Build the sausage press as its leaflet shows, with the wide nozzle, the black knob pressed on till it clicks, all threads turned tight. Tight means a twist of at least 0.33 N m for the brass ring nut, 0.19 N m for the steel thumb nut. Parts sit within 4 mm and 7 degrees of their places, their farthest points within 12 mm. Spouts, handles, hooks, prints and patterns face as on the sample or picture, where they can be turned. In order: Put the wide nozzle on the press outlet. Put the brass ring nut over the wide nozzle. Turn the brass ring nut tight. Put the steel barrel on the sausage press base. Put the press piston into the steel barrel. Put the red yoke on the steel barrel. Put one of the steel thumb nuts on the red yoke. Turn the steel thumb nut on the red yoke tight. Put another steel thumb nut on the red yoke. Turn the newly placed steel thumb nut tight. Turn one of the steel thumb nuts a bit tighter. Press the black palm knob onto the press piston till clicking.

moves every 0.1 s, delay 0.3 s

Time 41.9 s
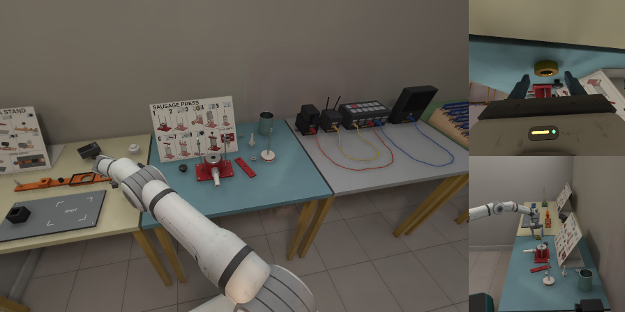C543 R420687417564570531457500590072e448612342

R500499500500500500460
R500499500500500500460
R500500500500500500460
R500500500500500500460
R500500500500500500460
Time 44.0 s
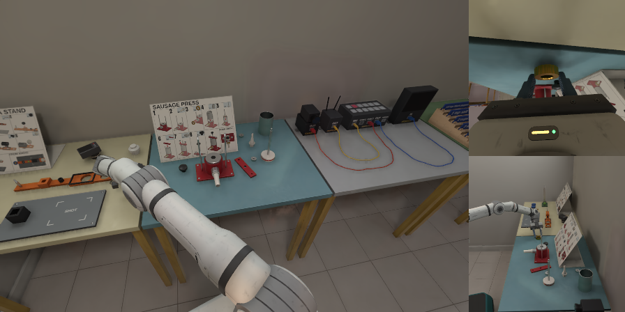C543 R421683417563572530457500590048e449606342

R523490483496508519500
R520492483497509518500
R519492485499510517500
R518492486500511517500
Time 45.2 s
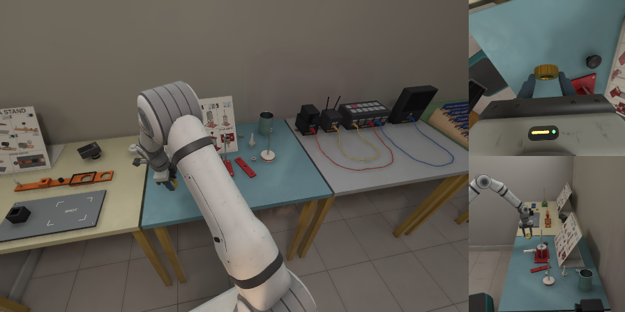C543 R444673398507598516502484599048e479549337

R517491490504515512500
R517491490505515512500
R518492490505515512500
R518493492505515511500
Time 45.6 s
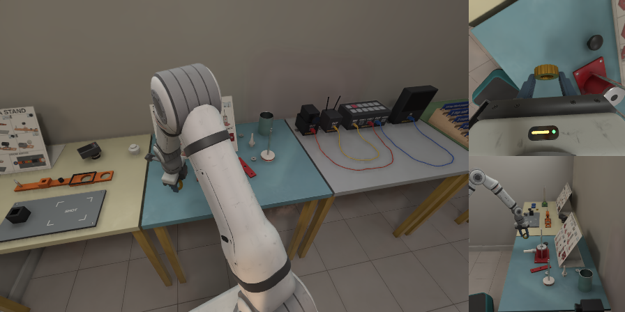C543 R451669394492597522527481595048e487541332

R518496494505516511500
R519499496505516510500
R521502499505517509500
R521505501506517509500
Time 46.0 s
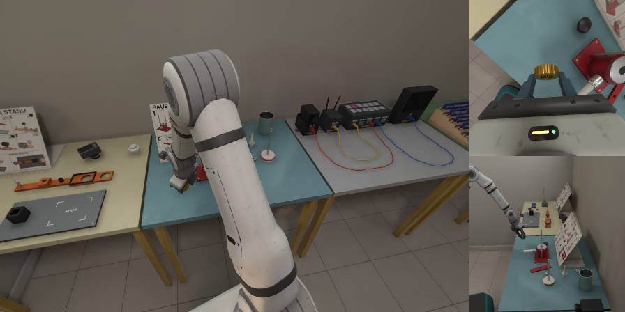C543 R459667391482593532550481584048e494535328

R522508503506517508500
R524509503506518507500
R525510504506518506500
R525510505508518506500
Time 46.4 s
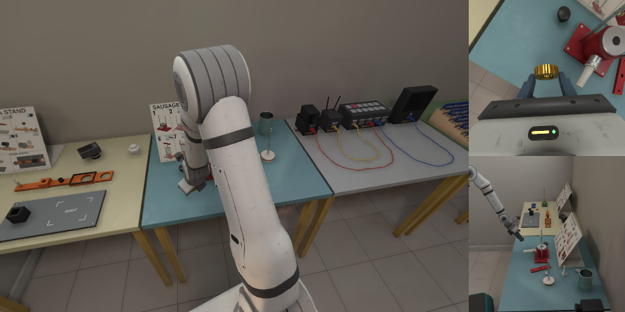C543 R467669391479587545572482568048e497534329

R526511505508517505500
R527512504509517504500
R527511504509517503500
R524509504509515502500
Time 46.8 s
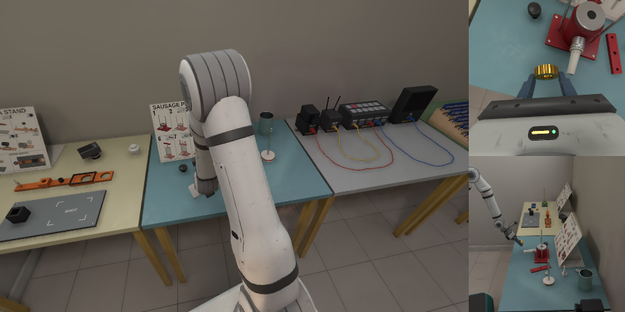C543 R478673393485580558588484545048e498538334

R520508503507512501500
R514505501505508501500
R508503501503505500500
hold
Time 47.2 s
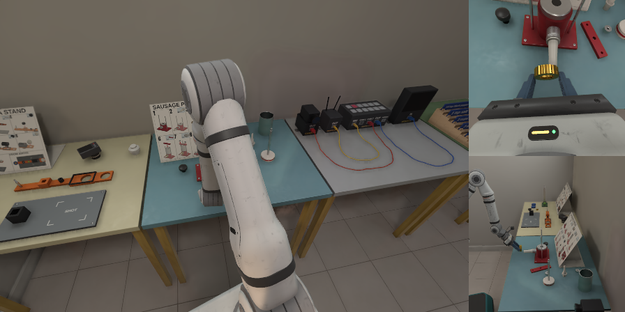C543 R488678394496572569596483523048e496544340

R501500500501501500500
hold
hold
R498505508
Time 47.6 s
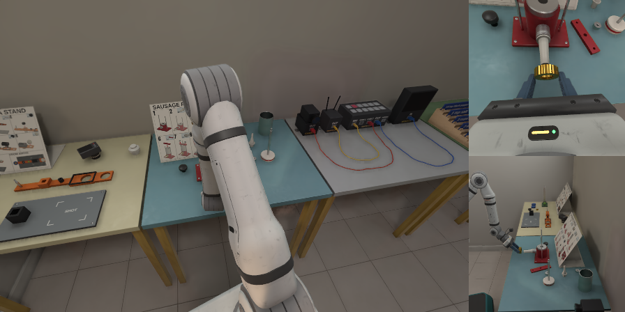C543 R490678394500570571597482518048e495546342

R496510516
R496509519
R496503517
R497499514
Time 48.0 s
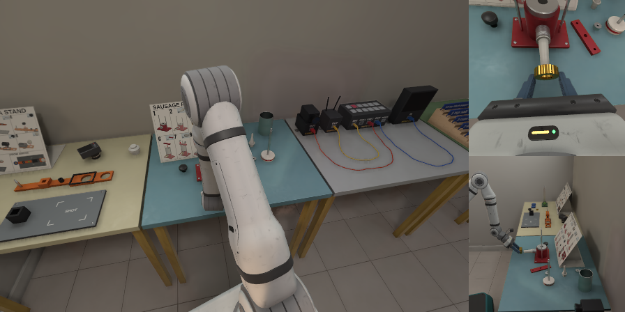C543 R490681398500570572597482518048e494548344

R498499512500500501500
R499499507
hold
hold
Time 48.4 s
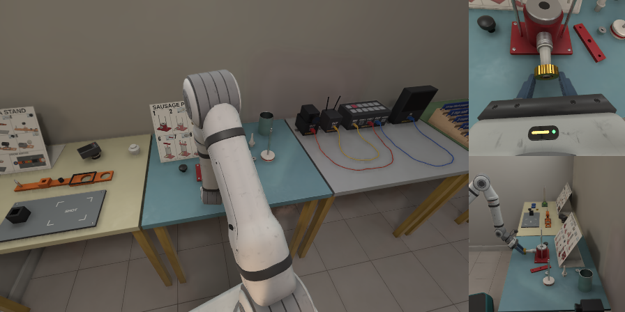C543 R488681404499570571597483518048e495550346

hold
R498500509
R497499517
R496499519
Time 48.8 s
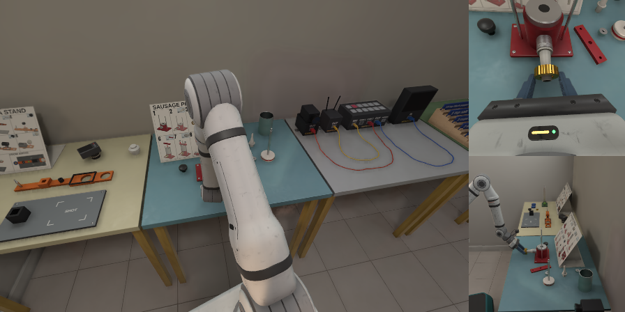C543 R488681405499570571597483518048e495550346

R497499515500499499500
R498499509
hold
hold
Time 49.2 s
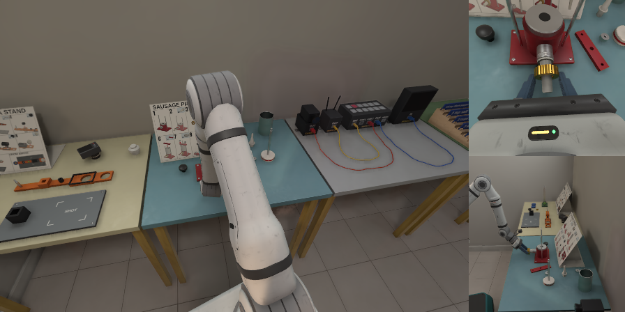C543 R487681412499570571597483518048e496551347

hold
hold
hold
R500500499
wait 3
R500500501
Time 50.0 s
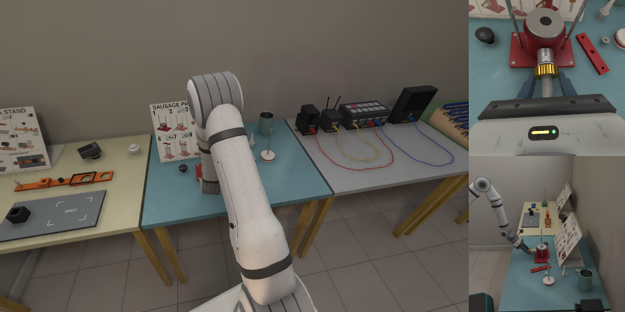C543 R487681412499570571597482518048e496551348

R500499503
R500499504
R499499505
R499500505
R499499505
R500499504
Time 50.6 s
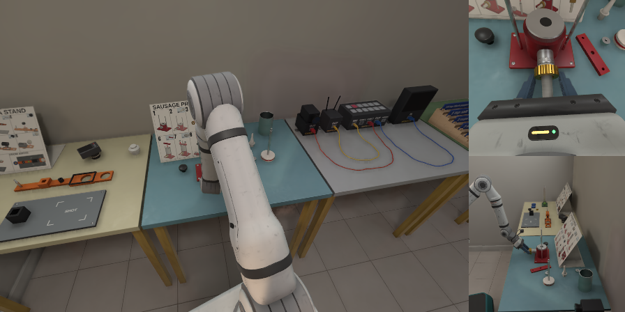C543 R487681414499570571597482518048e496551348

R499499504
R500499504501501501500
hold
hold
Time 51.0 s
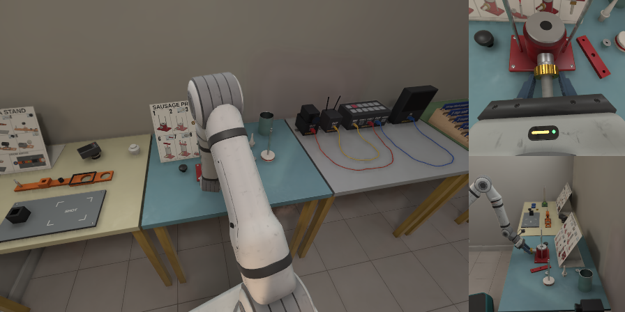C543 R486681416499570571597483518047e496552349

R499499504500501506500
R499499504498501513500
R499499505498500516500
R499499505498501516500
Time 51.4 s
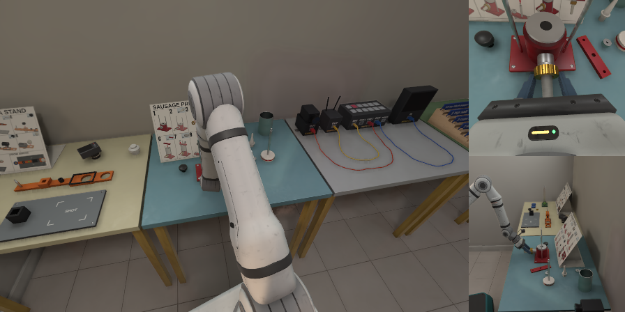C543 R486681416498570571597484518047e497551349

R499499505498501516500
R499499505498501515500
R499499505499501509500
hold
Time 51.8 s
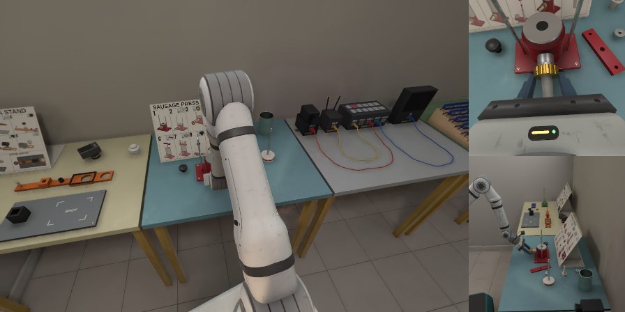C543 R486681416482571568598507519047e504551351

hold
R500500502501501501511
R500500500
hold
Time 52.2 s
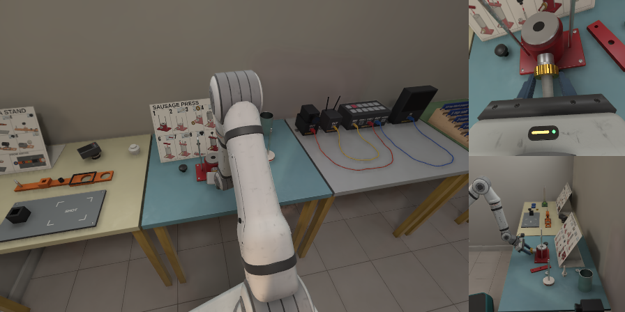C543 R486681416475570566597517518047e506551352

R500499500
R499496509
R498492516
R495491512
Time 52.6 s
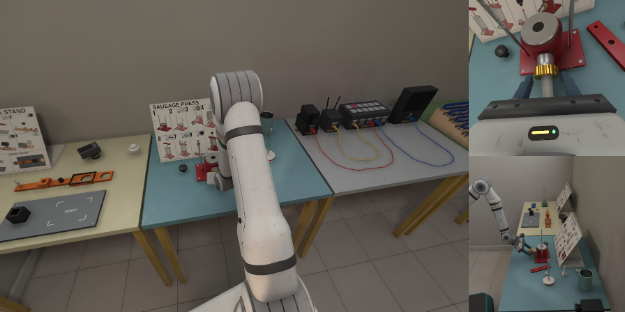C543 R486681416475570567597518518058e506552351

R493495504
R494506499
R495516498
R494523498
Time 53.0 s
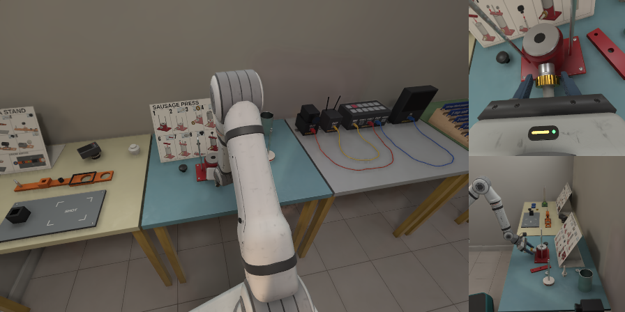C543 R484678420475570567597518518058e506551350

R495522498
R502515499
R510506501
R512493502
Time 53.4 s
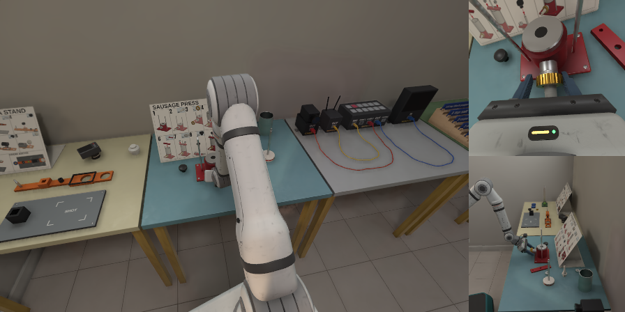C543 R483685420475570567597518518058e503557355

R508483501
R507478501
R506478501
R498484499
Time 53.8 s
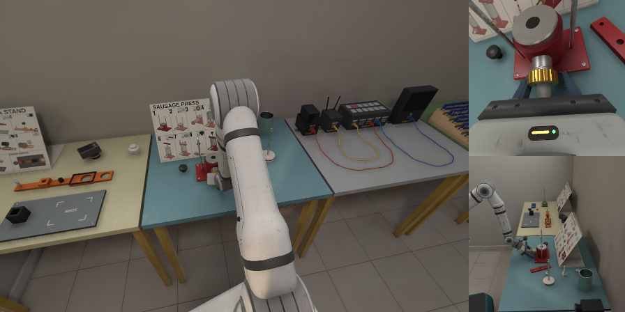C543 R485686420475570567597518518059e506555354

R490493497
R489507497
R493517499
R493522499
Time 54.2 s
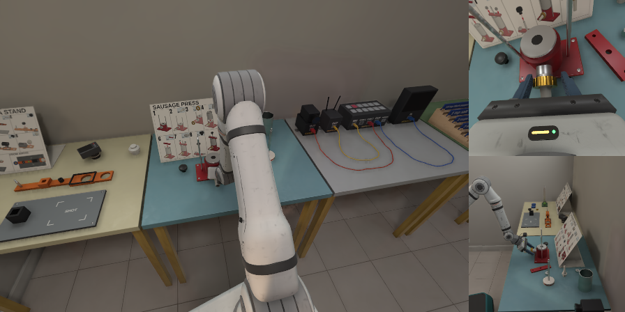C543 R485678420475570567597518518058e506550350

R495521499
R503515500
R510506501
R512493502
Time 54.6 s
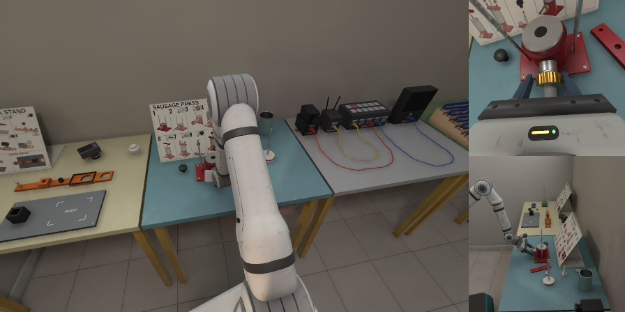C543 R483685420475570567597518517059e503557355

R508483501
R506478501
R506477501
R498484499
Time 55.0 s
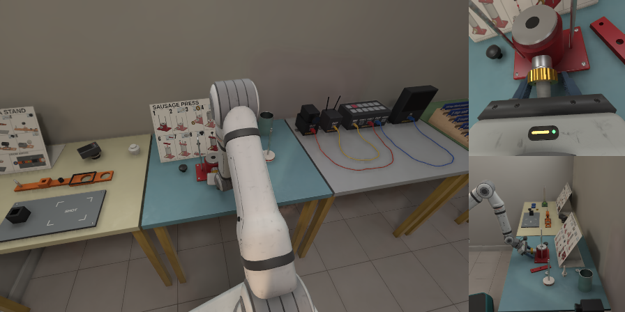C543 R485686420475570567597518518059e506555354

R490494498
R489507498
R493516499
R494521499
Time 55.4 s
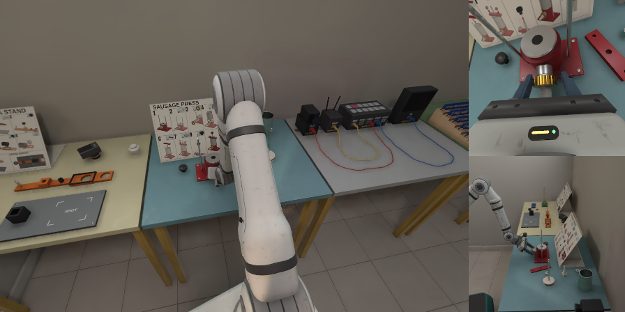C543 R485678420475570567597518518058e506550351

R495521498
R503515500
R510506501
R512493502
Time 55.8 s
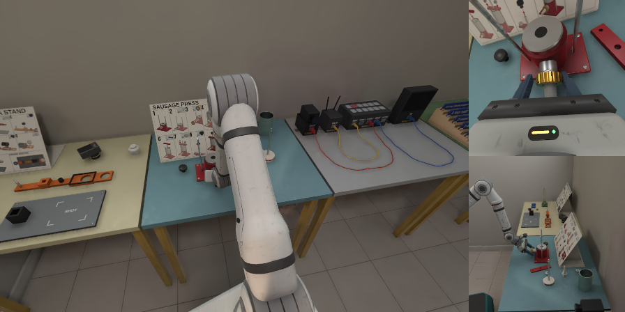C543 R483685420475570567597518517058e503556355

R508483501
R507477501
R507478501
R506486501
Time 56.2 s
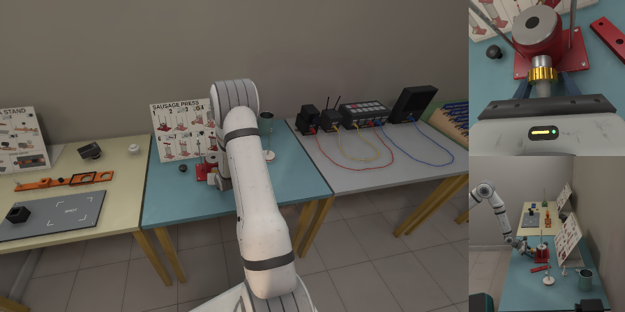C543 R485686420475570567597518518059e507555354

hold
hold
hold
R495500499
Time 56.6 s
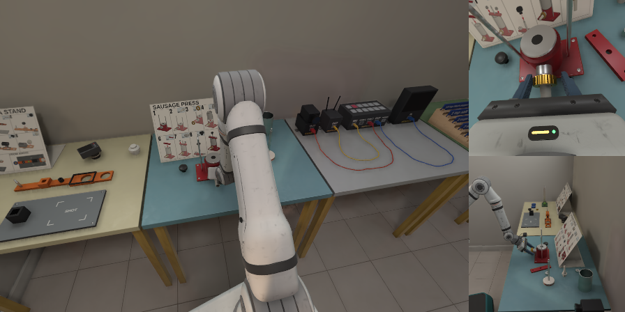C543 R487678421474569567597518518058e508551351

R489500497
R488507497500500499500
R493516498
R494522498
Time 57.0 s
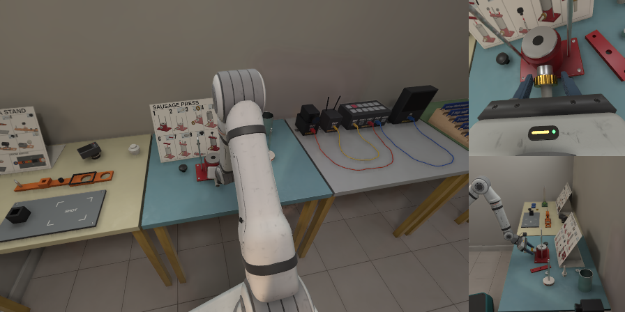C543 R484678420474569567597518518058e506551351

R495522498
R502515500
R511506502
R512493502
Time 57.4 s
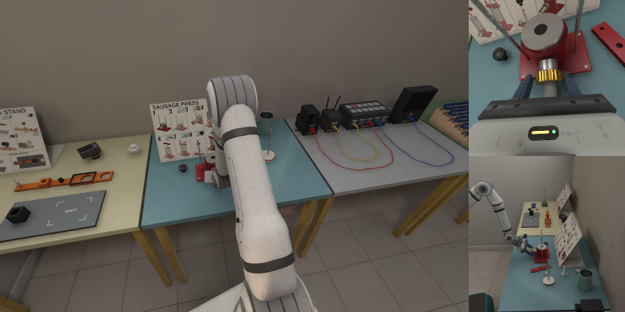C543 R482686420475570567597517518058e503557355

R508483501
R507477501
R505477501
R498484499
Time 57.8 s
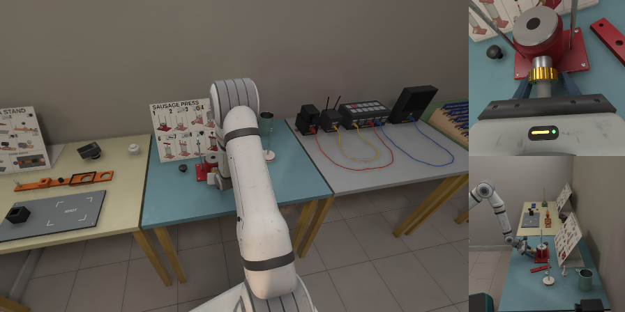C543 R486685420475570567597517518058e507555354

R491493497
R489507497
R492517499
R494522499
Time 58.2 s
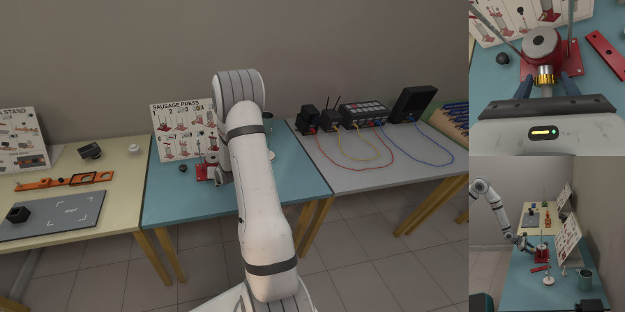C543 R484678420475570567597518518058e506550351

R495521499
R502515500
R511506502
R512493502
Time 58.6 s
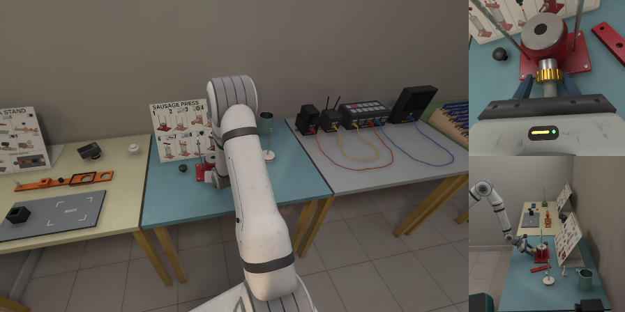C543 R482686420475570567597517518058e503557355

R508483501
R507477501
R506478501
R498484499
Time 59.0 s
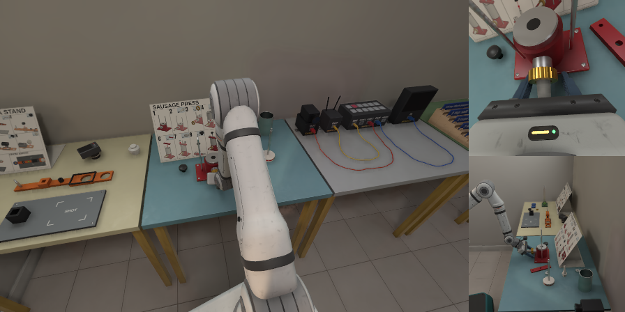C543 R486685420475570567597517518059e506555354

R491493497
R488506497
R492517499
R494523499
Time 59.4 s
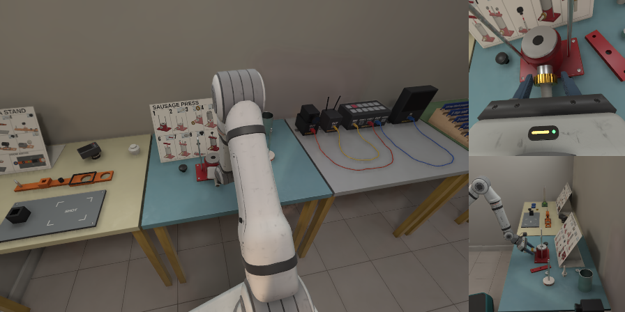C543 R484678420475570567597518518058e506550350

R495522499
R502514500
R510505502
R512493502
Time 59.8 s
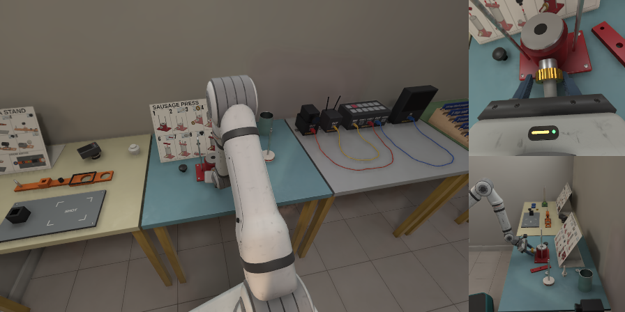C543 R482686420475570567597517518058e503557355

R508483501
R507478501
R506478501
R498485499
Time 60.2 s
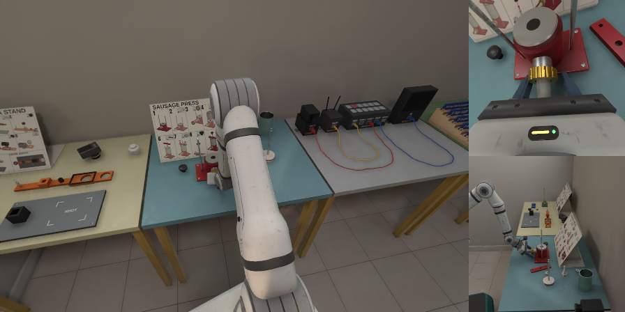C543 R486684420475570567597517518058e506555354

R491493497
R488506497
R492516499
R494523499
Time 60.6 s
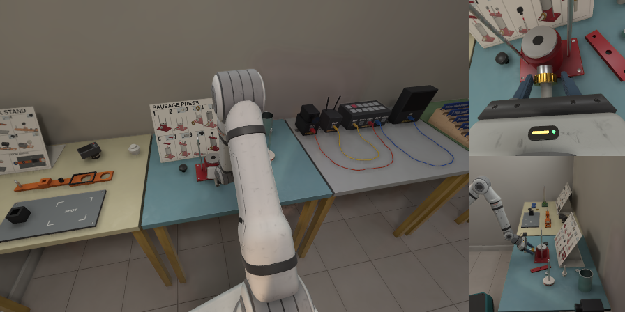C543 R484678420475570567597518518058e506550351

R494522499
R499510502
R504496504
R506491504
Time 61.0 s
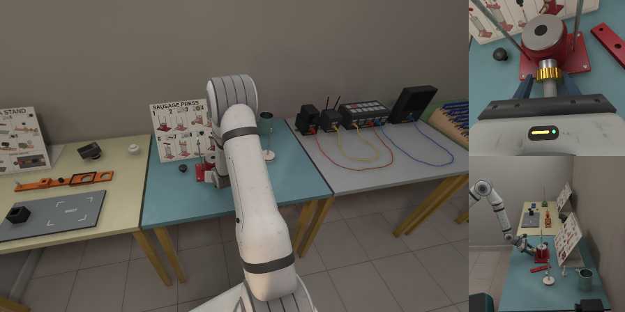C543 R483685420476570568597517517058e503556355

hold
hold
hold
R500499499500500500460
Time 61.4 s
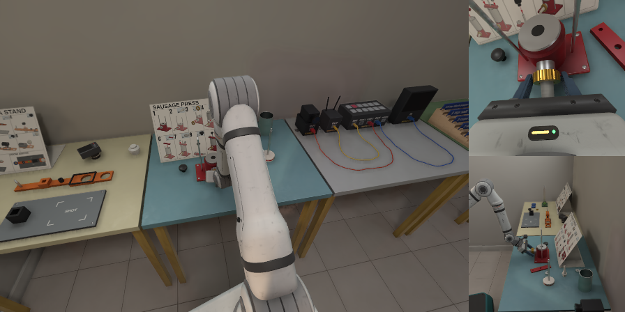C543 R484684421475570567597518518058e505555354

R500499499500500500460
R500500500500500500460
hold
R501500500500500500460
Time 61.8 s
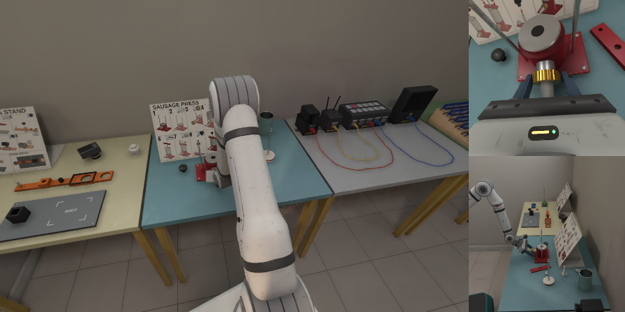C543 R484684421475570567597518518058e505555354

R500500500500500500490
R500499500500500501490
R500499500499500502490
R500499500499500504500
R500499500499500505500
R500499500499500506500
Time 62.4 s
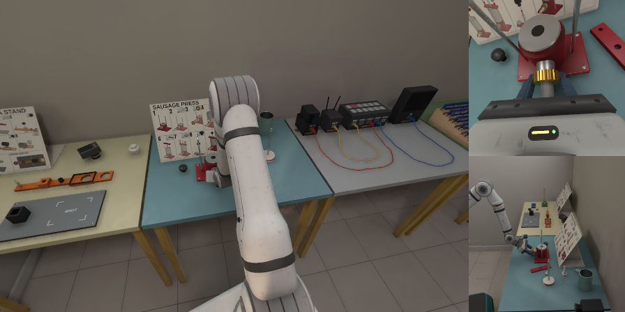C543 R484684421475570567597518518048e505555354

hold
R500499500
hold
hold
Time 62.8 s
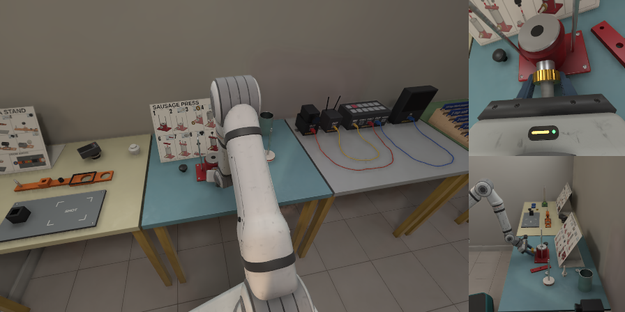C543 R484684421472570566596521518048e506555354

R500499500500500503516
hold
hold
hold
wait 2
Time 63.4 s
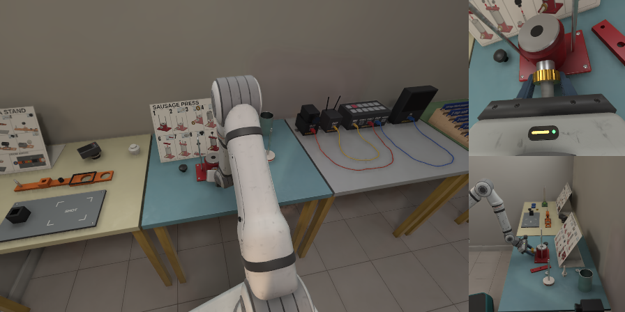C543 R484684421472569566596522518054e507555354

R500500500500500500500
R500500500500500498500
hold
R500500499500500499500
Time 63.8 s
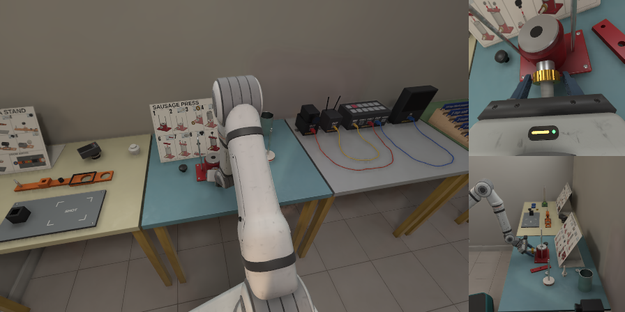C543 R484684421470569566595524518064e507555355

R500500499
hold
hold
R503491496
